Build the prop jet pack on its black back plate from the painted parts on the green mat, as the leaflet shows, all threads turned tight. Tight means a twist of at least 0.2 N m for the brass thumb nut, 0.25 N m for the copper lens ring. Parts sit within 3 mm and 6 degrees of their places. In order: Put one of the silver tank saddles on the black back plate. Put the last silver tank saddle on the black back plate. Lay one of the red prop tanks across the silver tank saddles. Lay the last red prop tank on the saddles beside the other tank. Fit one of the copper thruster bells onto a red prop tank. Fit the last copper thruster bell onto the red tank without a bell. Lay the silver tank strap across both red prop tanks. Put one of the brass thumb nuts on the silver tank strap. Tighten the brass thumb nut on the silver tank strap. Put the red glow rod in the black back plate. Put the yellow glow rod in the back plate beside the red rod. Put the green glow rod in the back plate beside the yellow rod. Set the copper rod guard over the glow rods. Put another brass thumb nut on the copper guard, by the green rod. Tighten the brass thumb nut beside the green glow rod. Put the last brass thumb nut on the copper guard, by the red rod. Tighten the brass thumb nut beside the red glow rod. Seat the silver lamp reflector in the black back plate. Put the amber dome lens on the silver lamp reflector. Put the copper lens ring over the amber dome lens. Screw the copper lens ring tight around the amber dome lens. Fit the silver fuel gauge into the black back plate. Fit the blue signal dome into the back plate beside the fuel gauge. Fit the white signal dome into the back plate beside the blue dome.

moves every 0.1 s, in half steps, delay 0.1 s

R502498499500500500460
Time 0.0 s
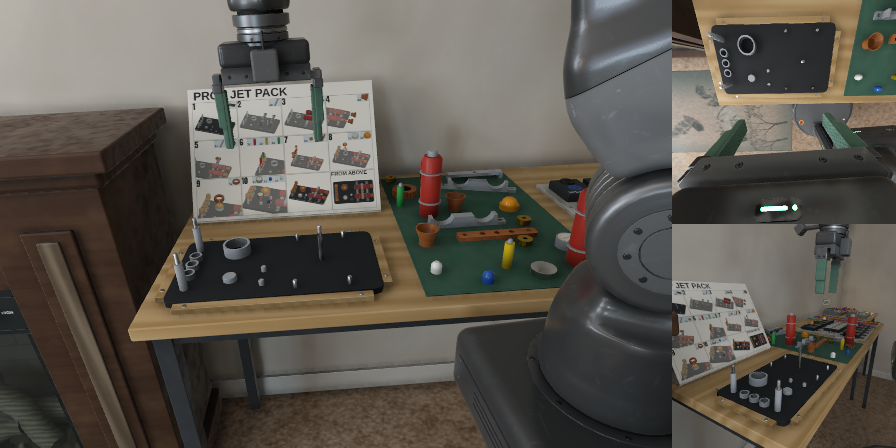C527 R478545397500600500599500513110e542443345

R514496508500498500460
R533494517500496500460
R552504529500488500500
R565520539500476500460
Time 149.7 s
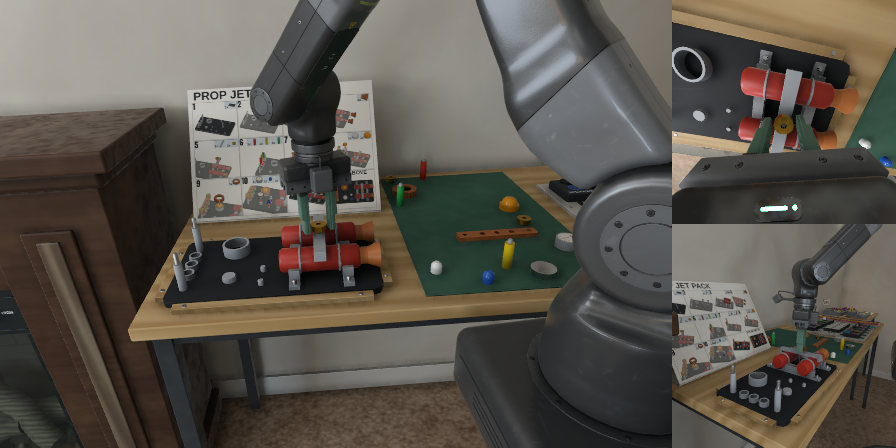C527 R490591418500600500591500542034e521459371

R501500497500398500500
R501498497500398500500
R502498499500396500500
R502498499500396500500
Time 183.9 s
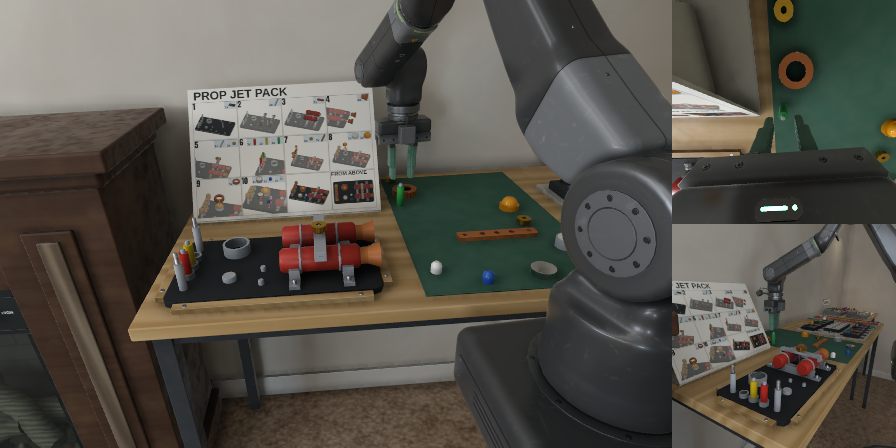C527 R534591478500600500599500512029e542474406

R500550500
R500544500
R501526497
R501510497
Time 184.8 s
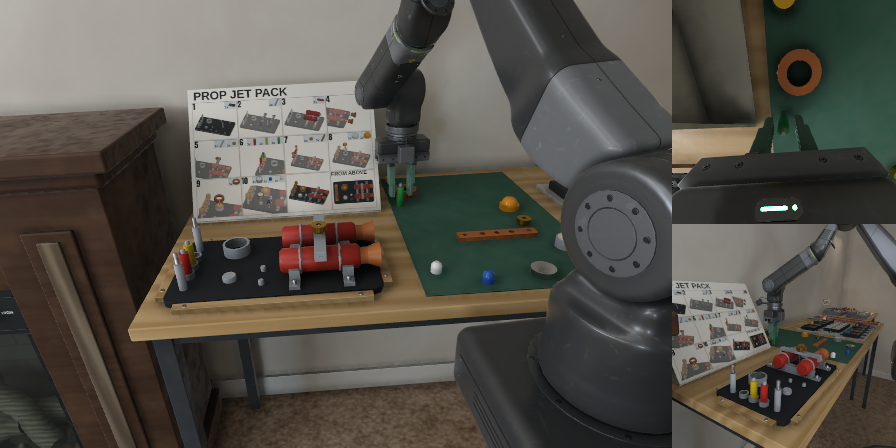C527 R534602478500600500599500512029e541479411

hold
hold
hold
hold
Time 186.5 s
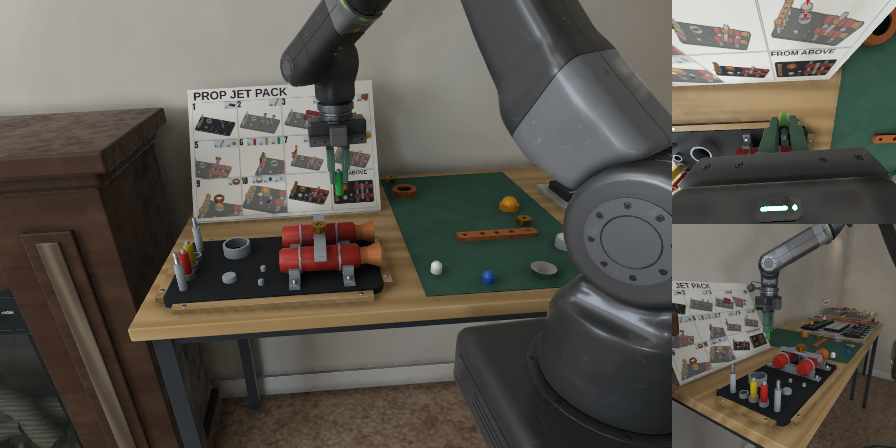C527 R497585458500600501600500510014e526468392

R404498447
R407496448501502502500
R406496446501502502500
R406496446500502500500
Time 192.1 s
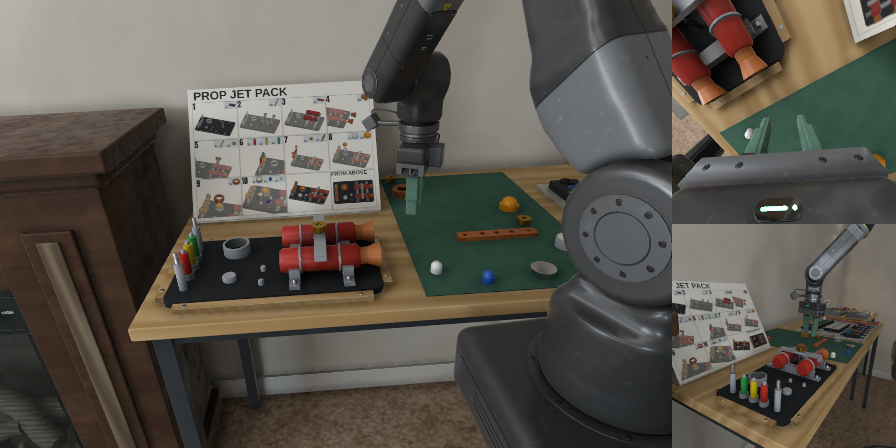C527 R537590433499600500532500595037e545454382

R606524508500462500500
R607526510500464500500
R602528509501470497500
R591530507501480497500
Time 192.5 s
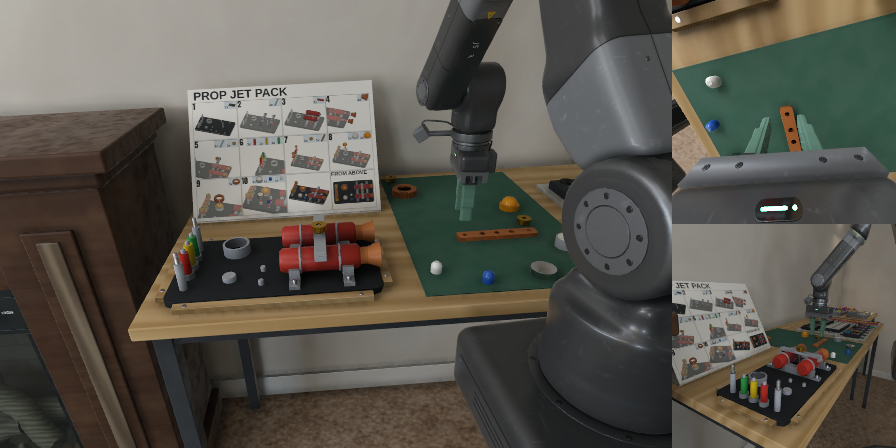C527 R561596436499600500505500600037e555457390

R563532503501490497500
R537528503502496499500
R517516500500498500500
hold
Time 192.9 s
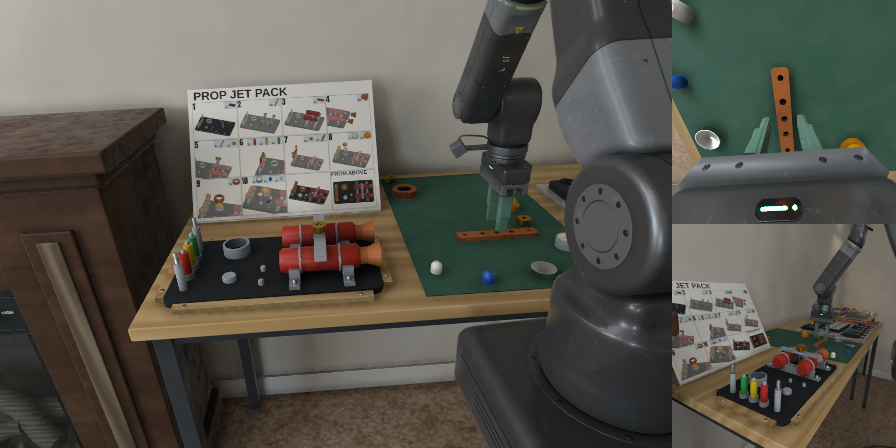C527 R575602437500600500495500600037e563461397

hold
hold
hold
R497498499
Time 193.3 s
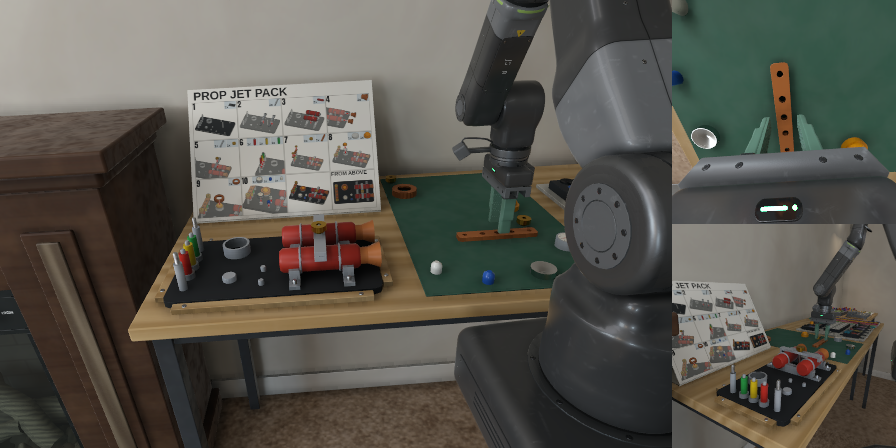C527 R576603437500600500494500600037e563462398

R496500500
hold
R499498498
hold
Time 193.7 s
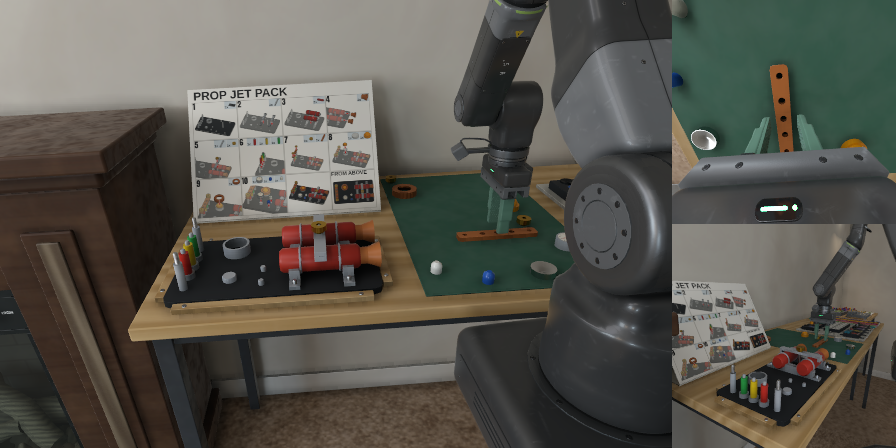C527 R575603438500600500494500600037e563462398

hold
R501512497
R500522496
R499522496
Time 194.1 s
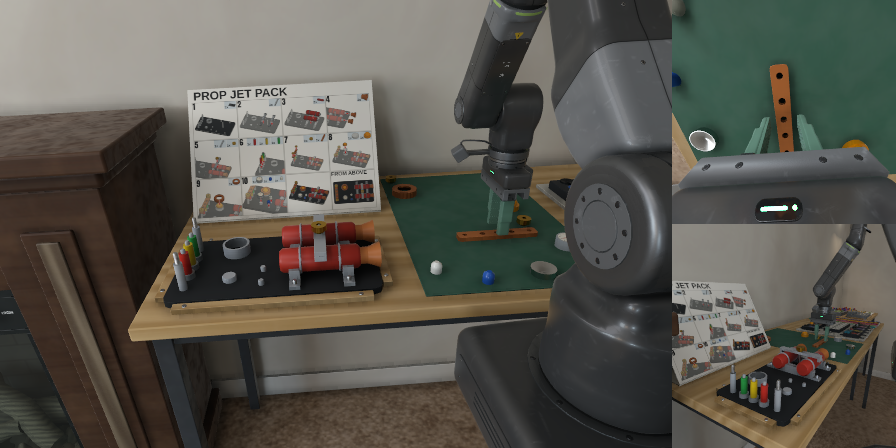C527 R576605437500600500494500600037e563462399

R499516498
R501508497
R501502497
hold
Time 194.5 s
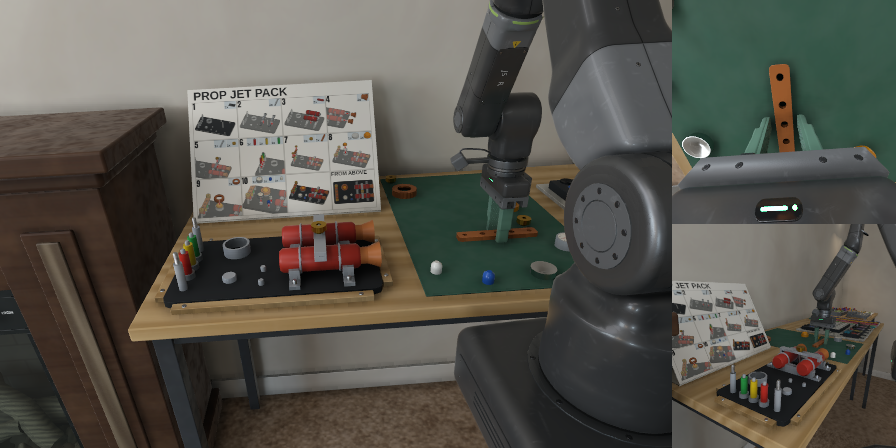C527 R576608437500600500494500600037e563465402

hold
R500500500500500500463
hold
R499498498
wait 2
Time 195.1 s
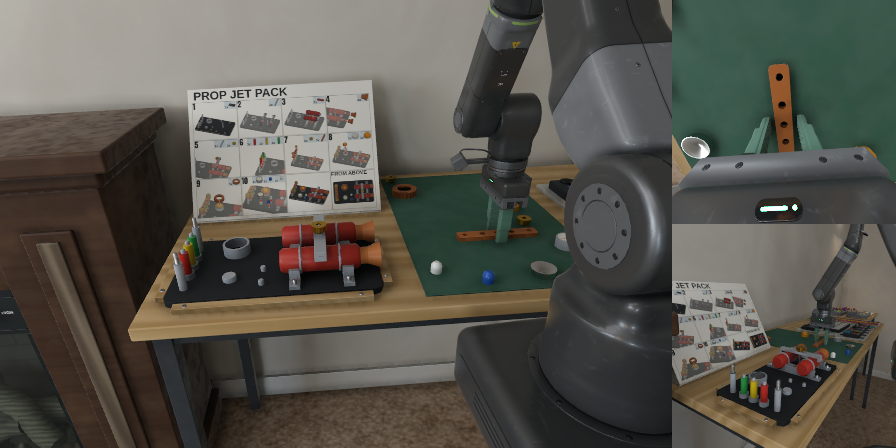C527 R576608437500600500494500600037e563465402

hold
hold
hold
R497488497
R490470497
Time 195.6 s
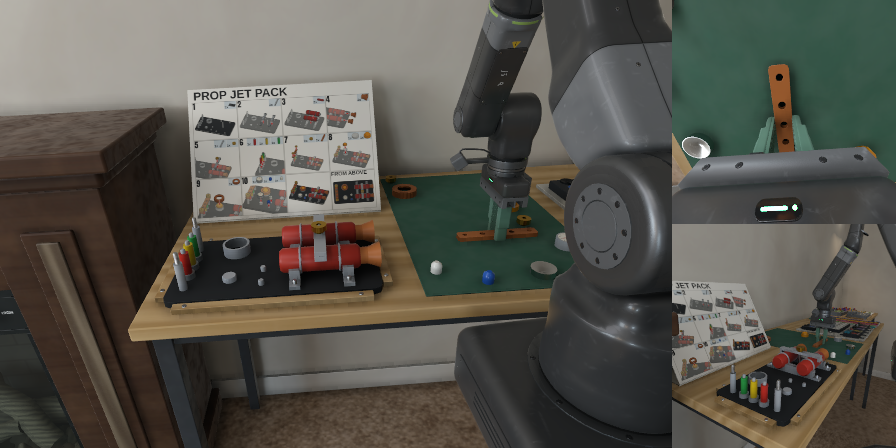C527 R576608437500600500494500600022e563465402

R469456493500504500500
R437452488500512500500
R412456485500520500500
R400464485500530500500
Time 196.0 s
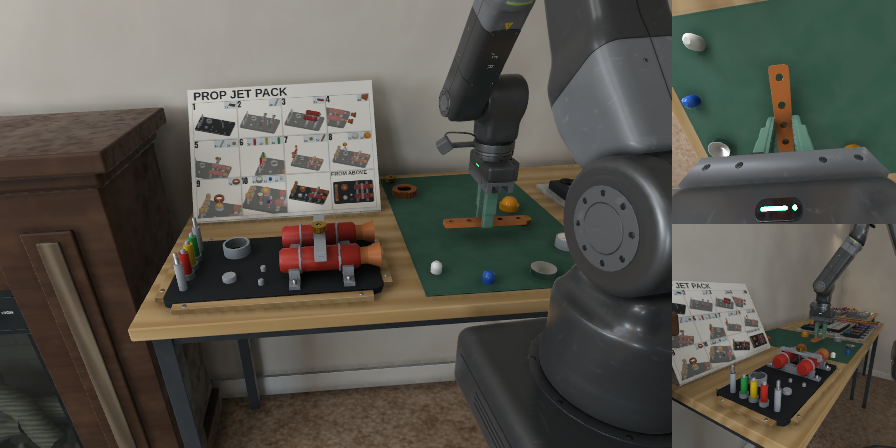C527 R566599435500600500501500600022e559459394

R397470484500536500500
R397472484501536502500
R395472483501536502500
R395474483499538503500
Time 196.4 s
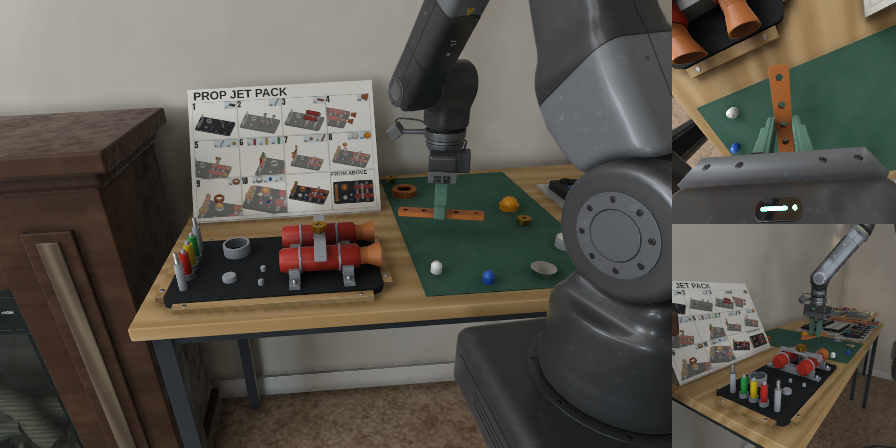C527 R546593433501600500523500597022e548455384

R395476483499538503500
R395478485500538500500
R395480485500538500500
R395482483501538502500
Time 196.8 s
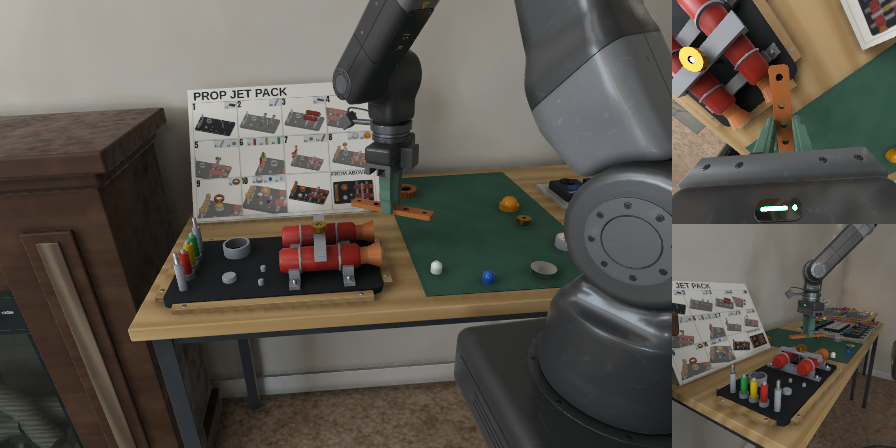C527 R522588429501600500550499587022e538454377

R395484483501538502500
R395486483499538503500
R395488483499536503500
R395488483500536500500
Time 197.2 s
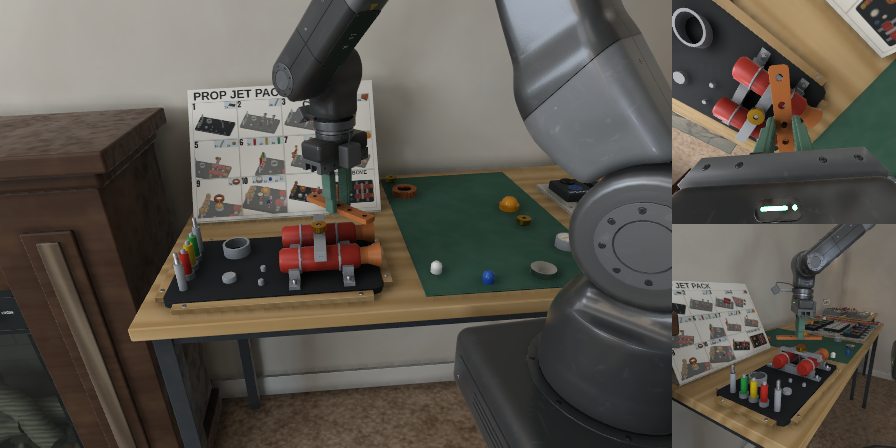C527 R496584425500600500575500566022e528455372

R395490483500538500500
R395494483501538502500
R395496485501538502500
R395496485499538503500
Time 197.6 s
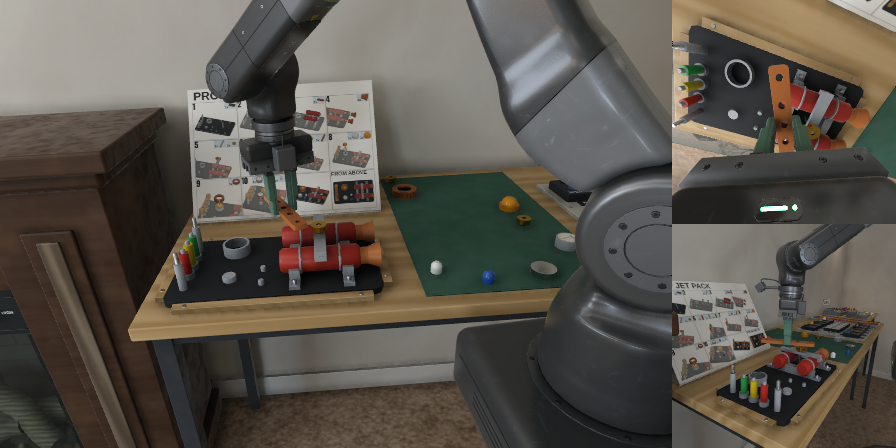C527 R472583421501600501591499542022e517460370

R395498483499536503500
R395498483500536500500
R397502484500532500500
R400506485501524502500
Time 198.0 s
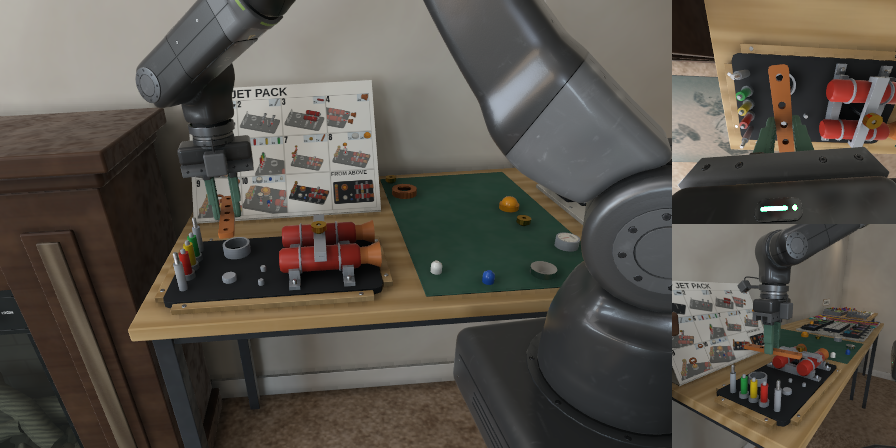C527 R448583417501600500599499516022e505468368

R418512487501516502500
R445518491501508502500
R473516496
R492506497
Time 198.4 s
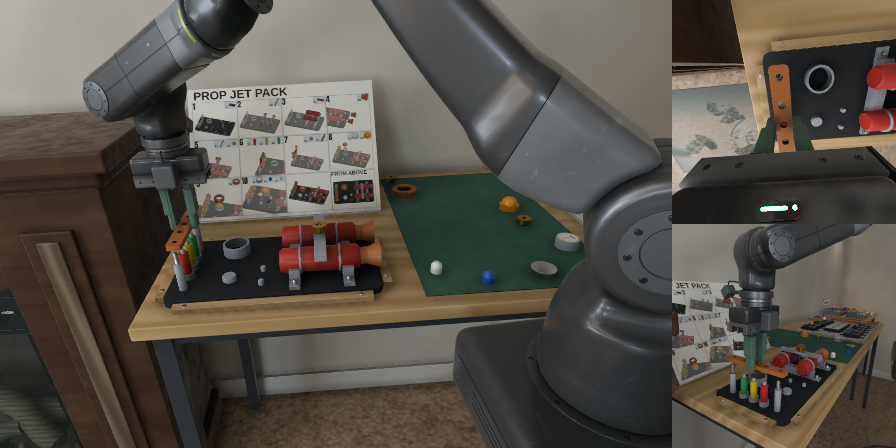C527 R433586415501600500600499506022e495477367

R501500497
hold
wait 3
R506498498
hold
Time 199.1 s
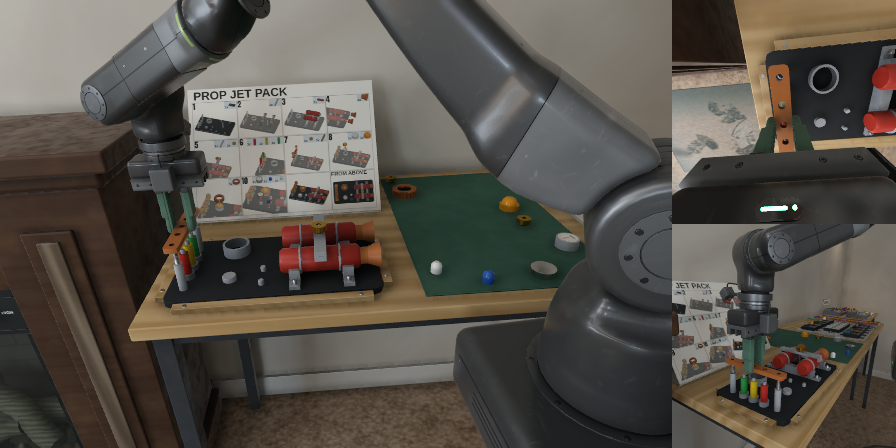C527 R432587415500600500600500506022e494478367

hold
hold
R502500499
R503504501
R503508501
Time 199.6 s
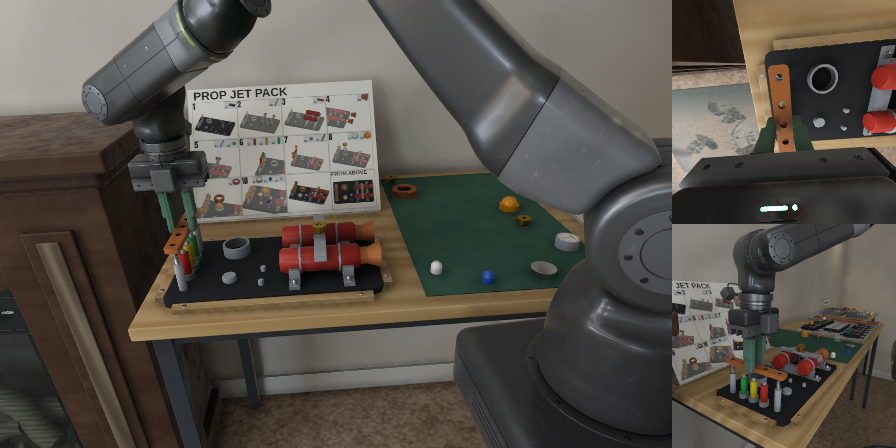C527 R432587415500600500600500506022e494478367

R503510501503500501500
R502510499
R502508499
R502508499
